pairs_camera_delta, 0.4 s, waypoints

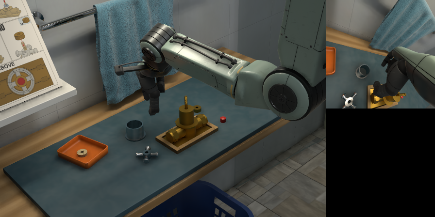R -36 -10 1339, 7 85 52, -20 -50 84, 39, tips 20 16 139, 20 96 140, 8 53 90, -13 49 80. Camera 814, -6 -85 -53

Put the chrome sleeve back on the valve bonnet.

position x=-42 y=+36 z=+27 rotation rx=-1.5 ry=-25.1 rz=-14.4 thumb thumb_x=+0 thumb_y=+0 thumb_z=+0 index index_x=+0 index_y=+0 index_z=+0 middle middle_x=+0 middle_y=+0 middle_z=-1 ring ring_x=+0 ring_y=-1 ring_z=-1
